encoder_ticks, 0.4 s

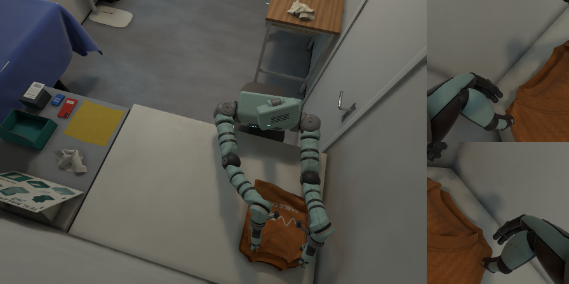R joints 118 13 -23 37 56 -104 66, 779 -2 130, 4 0 -100, 100 -2 4, 36, tips 13 15 104, 18 63 105, 3 63 105. L joints 106 24 12 46 44 -109 31, 808 204 129, 5 0 -100, -99 13 -5, 35, tips 13 -15 105, 18 -63 105, 3 -63 106. Torso joints 59. Base. Camera 877 -179 1315, -41 -6 -91, -17 99 1
3386,2201,1781,2469,2683,863,2795,36,13,15,104,18,63,105,3,63,105,3258,2317,2185,2574,2546,810,2403,35,13,-15,105,18,-63,105,3,-63,106,59,0,0,2048

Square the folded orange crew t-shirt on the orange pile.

3386,2192,1767,2417,2663,923,2761,35,13,15,104,18,64,105,3,63,105,3256,2319,2169,2529,2530,868,2377,35,13,-15,105,18,-62,105,3,-62,106,59,0,0,2048
